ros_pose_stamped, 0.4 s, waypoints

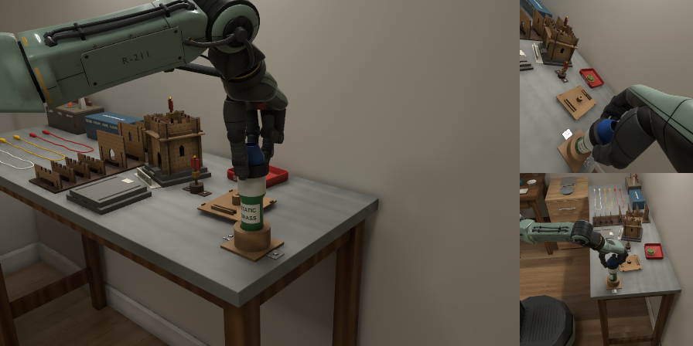R 601 -139 157, 0 0 -100, 95 30 0, 48, tips 19 22 148, 31 88 150, 8 89 149, -14 51 67. Base. Camera 34 -608 405, 74 58 -34, 62 -79 -1
pose: {position: {x: 0.6012, y: -0.1388, z: 0.1572}, orientation: {x: 0.593, y: 0.805, z: 0.001, w: 0.002}}
gripper: {position: 0.0478}
thumb: {thumb_x: 0.0191, thumb_y: 0.0217, thumb_z: 0.1483}
index: {index_x: 0.0311, index_y: 0.0883, index_z: 0.1497}
middle: {middle_x: 0.0082, middle_y: 0.0888, middle_z: 0.1493}
ring: {ring_x: -0.0142, ring_y: 0.0513, ring_z: 0.0669}
base: {forward: 0.0000, left: 0.0000, turn_left: 0.000}

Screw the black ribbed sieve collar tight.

pose: {position: {x: 0.6006, y: -0.1390, z: 0.1510}, orientation: {x: 0.773, y: 0.635, z: 0.001, w: 0.003}}
gripper: {position: 0.0332}
thumb: {thumb_x: 0.0216, thumb_y: 0.0526, thumb_z: 0.1406}
index: {index_x: 0.0288, index_y: 0.0721, index_z: 0.1460}
middle: {middle_x: 0.0077, middle_y: 0.0733, middle_z: 0.1446}
ring: {ring_x: -0.0143, ring_y: 0.0513, ring_z: 0.0668}
base: {forward: -0.0001, left: 0.0000, turn_left: 0.000}
